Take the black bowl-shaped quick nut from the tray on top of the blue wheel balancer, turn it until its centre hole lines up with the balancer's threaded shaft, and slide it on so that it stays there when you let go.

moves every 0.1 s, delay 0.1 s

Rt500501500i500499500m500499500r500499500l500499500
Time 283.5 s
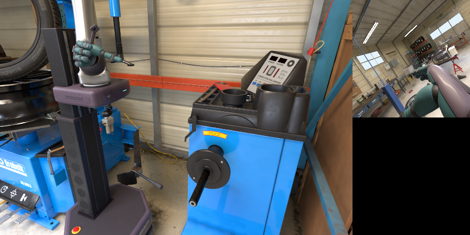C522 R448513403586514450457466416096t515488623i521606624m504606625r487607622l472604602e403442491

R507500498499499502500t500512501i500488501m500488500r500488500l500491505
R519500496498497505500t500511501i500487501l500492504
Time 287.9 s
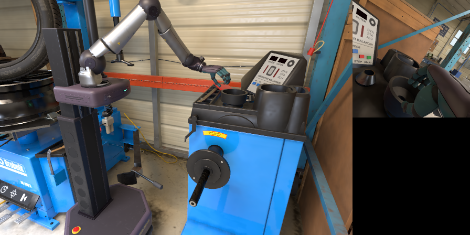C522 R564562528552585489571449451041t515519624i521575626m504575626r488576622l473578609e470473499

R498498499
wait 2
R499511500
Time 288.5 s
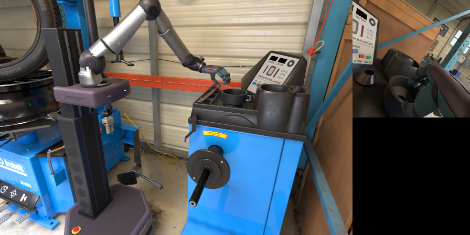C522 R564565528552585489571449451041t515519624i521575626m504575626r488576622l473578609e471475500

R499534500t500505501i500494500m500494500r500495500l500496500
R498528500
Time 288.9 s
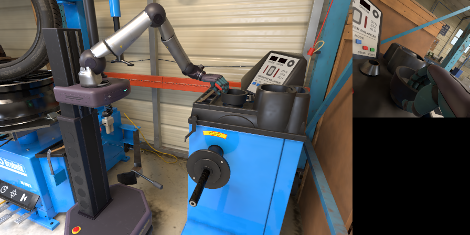C522 R564576529552585489571449451032t515523625i521570626m504570626r488571622l473574609e475481502

R498505499t500502500i500499500m500499500
R498501499l499497500
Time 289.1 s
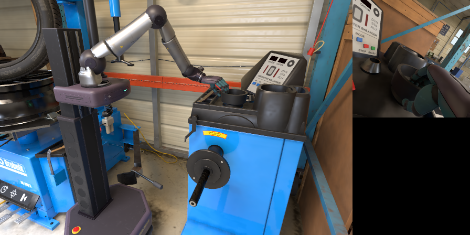C522 R564577529552584488571449451028t515526624i521569625m504570625r488570622l473574609e476482502

Rt500502500i500496500m500495500r500495500l499500500
Rt500505500i500495500
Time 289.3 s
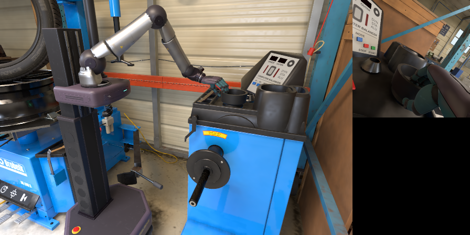C522 R564577529552584488571449452029t515525625i521569626m504569626r488570622l474574609e476482502

Ri500494500m500494500r500494500
Rt500504500i500495500m500495500r500494500l499500500
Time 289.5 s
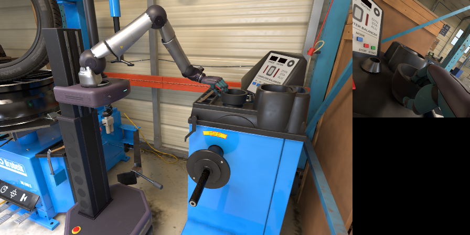C522 R564577529552585488571449452020t515529624i521564626m504564625r488565622l474575609e476482502

Rt500504500i500494500m500495500r500494500
Rt500504500i500499500m500495500r500494500
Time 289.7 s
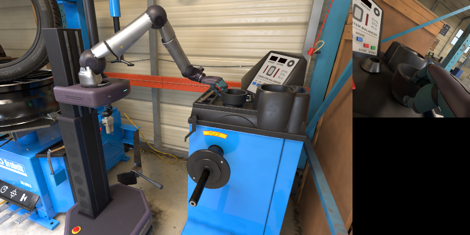C522 R564577529552585488571449452015t515531624i521563626m504561625r488562622l474575609e476482502

Rt500504500m500495500r500499499l499500500
Rt500504500m500495500r500500499
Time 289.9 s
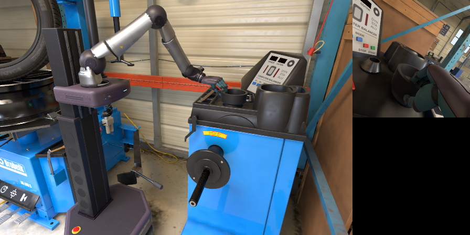C522 R564577528552585488571449451011t516534625i521563626m504558626r488561622l474575609e476482502

Rt499505500m500495500
Rm500494500l499500500
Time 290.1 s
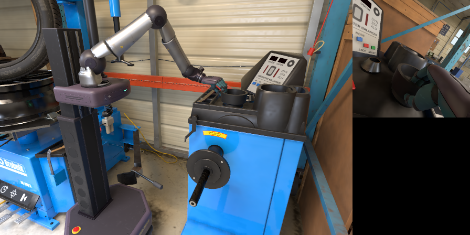C522 R564577529552585488571449452008t515536625i521563626m504556626r488562622l474576609e476482502

Rt500506498i500494499m500497499
Rt503522490i499485495m500493496r500496499l499499500
Rt505536480i499477491m501489493r500494498l499497500
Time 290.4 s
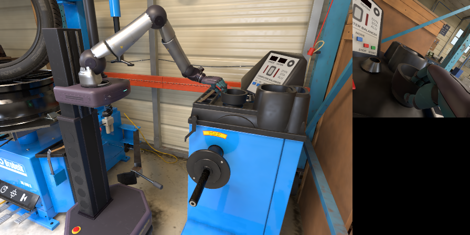C522 R564577529552585488571449452006t515537625i521562626m504555627r488562622l473576609e476482502

Rt506539476i499476489m501488492r501493498
Ri499476489m501487493l499496500
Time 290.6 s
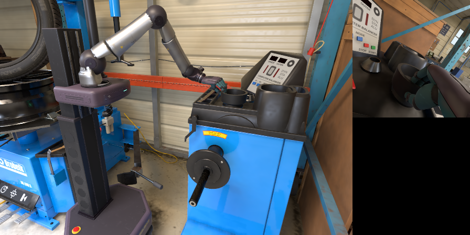C522 R564577528552585489571450452003t516539624i521561626m504554626r487561622l473575609e476482502

Rt505537478
Rr500494498l500496500
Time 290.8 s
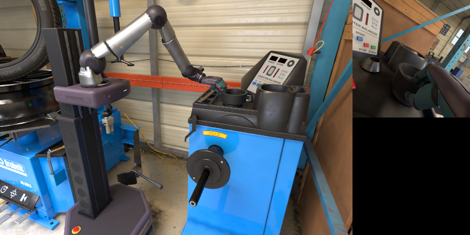C522 R564577528552585489572450452002t516541623i519561625m503554625r488560621l473574609e476482502

Rt504536478i501475489m502487493r500494498
hold
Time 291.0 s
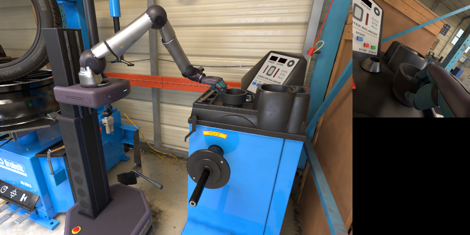C522 R564577528552585489572450452002t516540623i518561625m503554625r488560621l473572609e476482502

hold
R498489500
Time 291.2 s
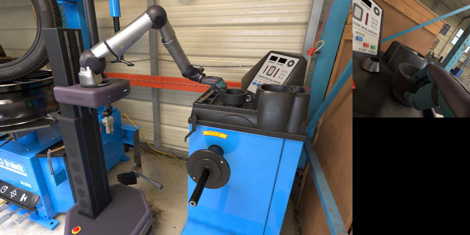C522 R564577528552585489572450451002t518540623i522561626m505554625r488559621l474572609e476482502

R498478499
R497460494
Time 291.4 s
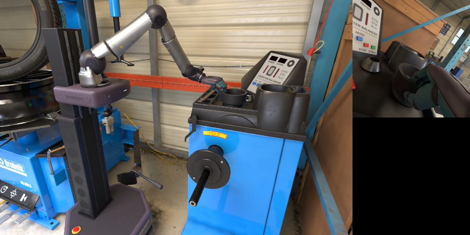C522 R564575529551585489572450451002t519539623i522561626m505553625r488559621l474571609e475480501

R495448487501502500500
R493449484504505505500
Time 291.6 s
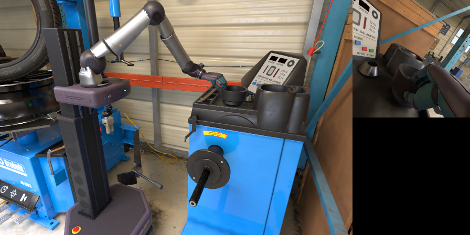C522 R564570528551585489572451451002t519539623i522561626m505553625r488558621l474571609e473478501

R493460482507509510500e482477479
R493471481510511513500t500537478i497476489r500495498l499498500
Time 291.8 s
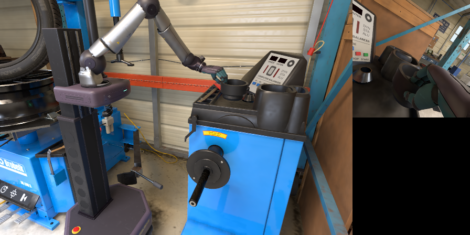C522 R562561525548587490572455447002t519540623i522561626m506553625r488558621l474571609e469472497

R493476479512512514500
R491479476513513513500
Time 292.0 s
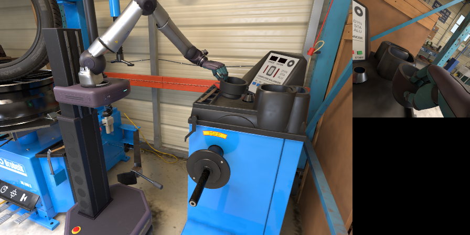C522 R561557521539592493571465439002t519539623i523561626m506553625r488558621l474571609e466469493

R489481473513513512500
R488484469514513512500
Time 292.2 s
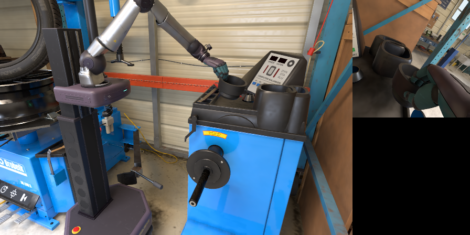C522 R560554517531595498568476431002t519539623i524561626m506553625r488559621l474571609e464466489

R487486465515512511500
R486488461516512510500
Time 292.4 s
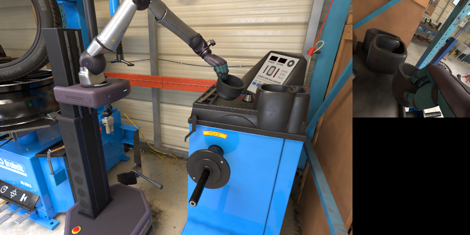C522 R557552512524597504564488424002t519539623i524561626m506553625r488559621l474571609e462465485

R484490458516512509500
R482492455516512509500
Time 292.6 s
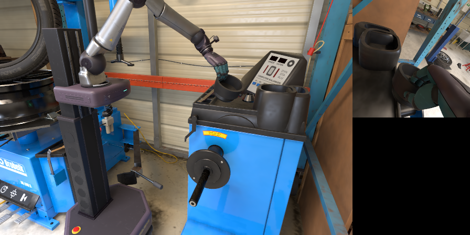C522 R555550506519597513559499419002t519539623i524561626m506553625r488559621l474571609e459463479

R480495452517512508500
R479498448517512507500
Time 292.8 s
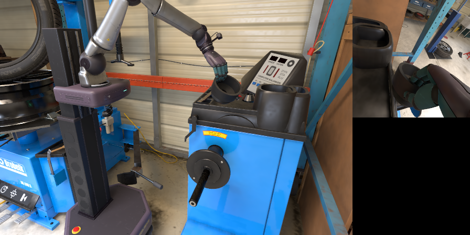C522 R551550496514596524551514415002t519539623i524561626m506553625r488559621l474571609e454461470

R478500445518512506500t499537478m499489494r501494498l500498500
R476503443518512506500
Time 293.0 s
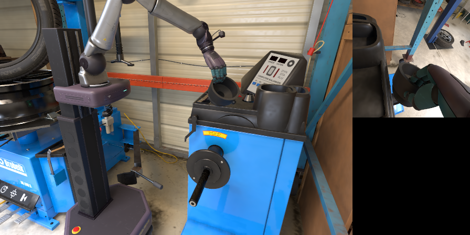C522 R549550490512594531545522414002t518539623i524561626m505553625r488559621l474571609e452461467

R475504441519512505500
R474507439519512503500
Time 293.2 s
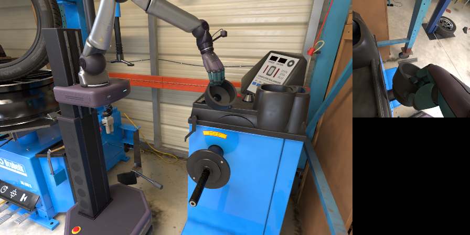C522 R545550480511591541538534414002t518539623i524560626m503553625r488559622l475570609e448461460

R473509437519512502500e471508459
R472511436519512501500e470511458
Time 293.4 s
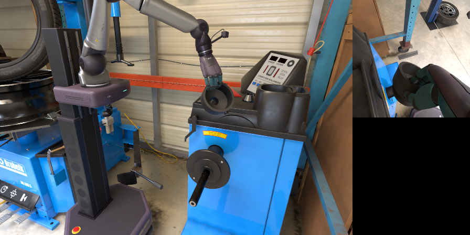C522 R540552470513585550531545416002t518539623i524560625m503553625r488559622l475570609e443461452

R472512436519511500500t498537479i496475489r500493497l500499500e469520452
R472515437519511499500e466529445
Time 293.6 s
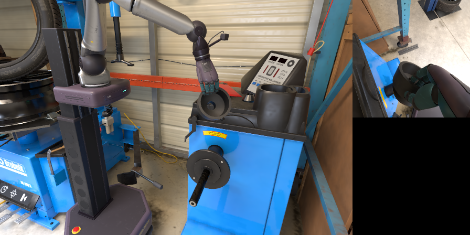C522 R536554459516579559524555420002t518539623i524560625m503553625r488559622l475570609e438463445

R472517438518511499500e463540441
R472518438518511498500t500536479i500475489m502488493r501494498l498499500e461545444
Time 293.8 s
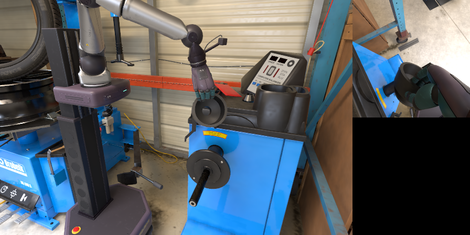C522 R530557446522570568518565427001t516540623i519561626m503553625r488557621l474569609e429471431

R473520439518510497500e459552447
R473522440517510495500e459553455
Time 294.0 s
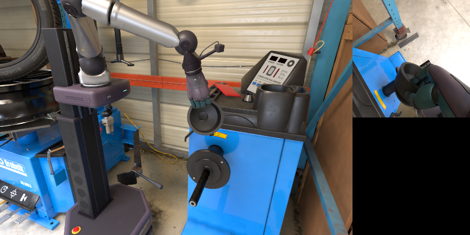C522 R527560438526564572515571431002t516540623i520561626m503553625r488558621l473569609e425475425

R473524442517510494500l500498500e459558460
R473526443517510494500e459561466
